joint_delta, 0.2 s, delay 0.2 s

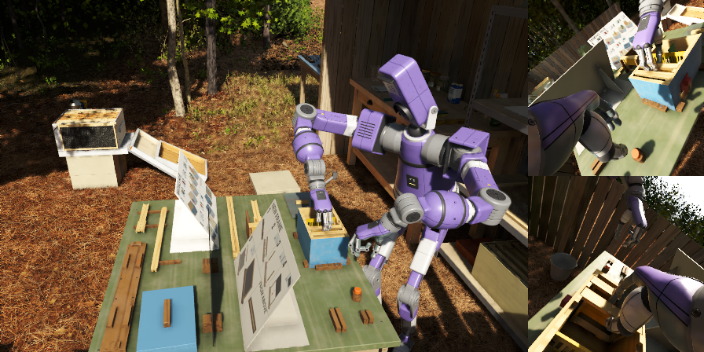R joints -41 129 52 112 92 -23 6, 510 -111 135, 4 9 -100, 61 79 10, 23, tips 15 27 125, 25 66 126, 7 65 126, -10 43 56. L joints 109 39 -76 78 98 -64 -28, 604 117 178, 0 0 -100, -45 89 0, 33, tips 15 -23 125, 23 -70 125, 6 -70 126, -10 -40 66. Torso joints 411. Base. Camera 1626 635 988, -65 -62 -44, -69 72 1

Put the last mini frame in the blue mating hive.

R506452556447657423320507t500498500i499504500m500504499r500498509 L500498500498500500500501t500500500i500500500m500499500r500500500 B500500500
